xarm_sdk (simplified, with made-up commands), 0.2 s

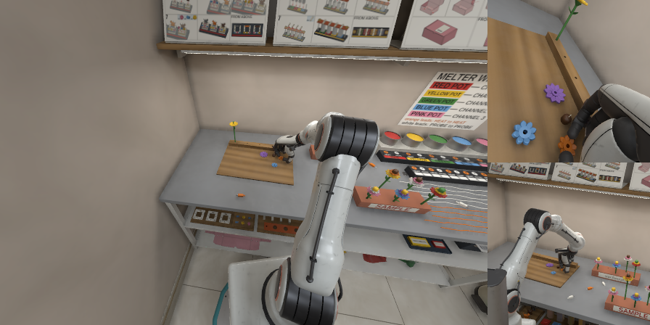R 704 -162 8, 0 0 -100, 89 46 0, 10, tips 24 42 154, 25 87 156, 9 61 94, -14 58 84, -30 58 75. Base. Camera 23 146 689, 70 -8 -71, -12 -99 0
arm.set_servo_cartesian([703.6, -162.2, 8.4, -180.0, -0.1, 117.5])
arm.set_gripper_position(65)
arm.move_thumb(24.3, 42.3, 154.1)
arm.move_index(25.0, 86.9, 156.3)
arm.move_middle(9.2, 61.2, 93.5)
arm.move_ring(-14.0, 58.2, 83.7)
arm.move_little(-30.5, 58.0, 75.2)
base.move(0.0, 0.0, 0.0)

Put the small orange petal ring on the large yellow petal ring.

arm.set_servo_cartesian([705.9, -158.6, 30.4, -180.0, -0.1, 117.5])
arm.set_gripper_position(0)
arm.move_thumb(24.5, 46.9, 152.4)
arm.move_index(25.3, 82.1, 154.4)
arm.move_middle(9.2, 61.3, 91.0)
arm.move_ring(-14.0, 59.0, 81.0)
arm.move_little(-30.4, 58.7, 73.3)
base.move(0.2, 0.1, 0.0)
